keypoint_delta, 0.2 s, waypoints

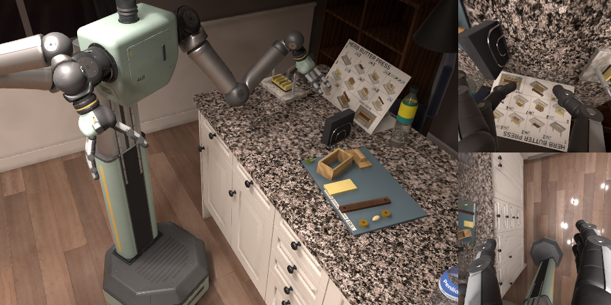R -281 736 878, 39 90 -18, -83 26 -49, 126, tips 0 -75 145, 23 74 147, 0 74 147, -23 74 147. L 372 978 1683, 42 91 8, -48 14 86, 60, tips 0 40 145, 23 -102 129, 0 -38 147, -23 -102 129. Base. Camera 1187, 1 63 77, 100 -1 0

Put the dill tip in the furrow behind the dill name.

R500500500i500500500 L505506455513493511477511486t500500500i500500500m500500500r500500501
